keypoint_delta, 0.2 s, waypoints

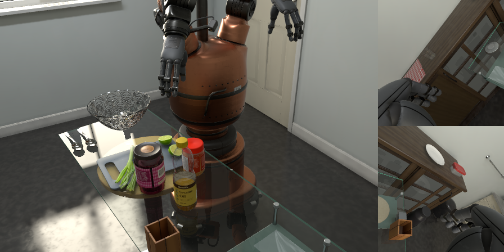R -42 311 769, -1 100 -1, -24 -1 -97, 81, tips 13 -10 103, 18 89 104, 3 90 105, -11 90 102. L 256 258 990, 0 100 0, -45 0 89, 81, tips 13 10 103, 18 -89 104, 3 -89 105, -11 -90 102. Camera 1445, -2 49 87, 100 5 0

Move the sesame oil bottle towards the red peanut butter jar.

R500517500t500500500 L500516501
